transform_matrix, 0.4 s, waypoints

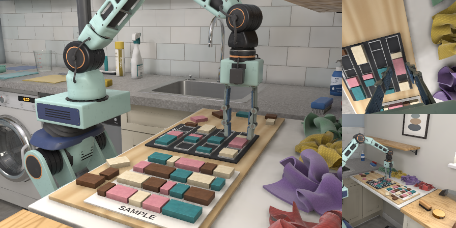R 598 -55 60, 1 0 -100, 100 2 1, 47. Base. Camera 827 -864 325, -46 85 -26, 88 47 0
matrix: -0.022 1.000 0.007 0.598 1.000 0.022 0.001 -0.055 0.001 0.007 -1.000 0.060; gripper: 0.047
base: 0.000 0.000 0.000

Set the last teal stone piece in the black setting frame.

matrix: -0.403 0.915 0.006 0.578 0.915 0.403 0.005 0.025 0.002 0.008 -1.000 0.070
